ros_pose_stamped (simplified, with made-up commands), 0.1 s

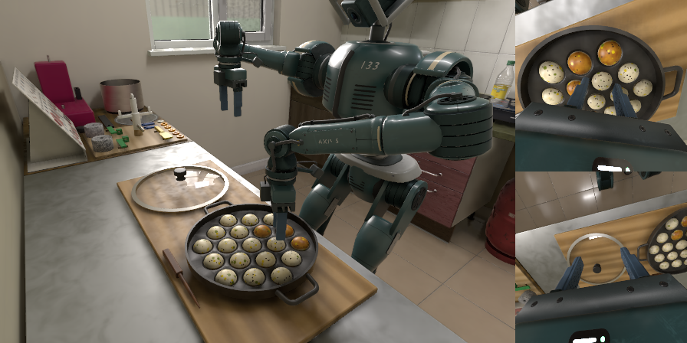R 375 -218 265, 0 0 -100, 0 100 0, 68. L 456 133 77, 5 8 -100, 51 85 9, 44. Base. Camera 828 568 508, -52 -73 -45, -82 57 2
right_pose: {position: {x: 0.3750, y: -0.2177, z: 0.2652}, orientation: {x: 0.000, y: 1.000, z: 0.000, w: 0.000}}
right_gripper: {position: 0.0685}
left_pose: {position: {x: 0.4561, y: 0.1331, z: 0.0773}, orientation: {x: 0.266, y: 0.963, z: 0.045, w: 0.012}}
left_gripper: {position: 0.0438}
base: {forward: 0.0000, left: 0.0000, turn_left: 0.000}

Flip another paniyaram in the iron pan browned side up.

right_pose: {position: {x: 0.3750, y: -0.2176, z: 0.2649}, orientation: {x: 0.000, y: 1.000, z: 0.000, w: 0.000}}
left_pose: {position: {x: 0.4690, y: 0.1367, z: 0.0644}, orientation: {x: 0.265, y: 0.958, z: 0.105, w: 0.030}}
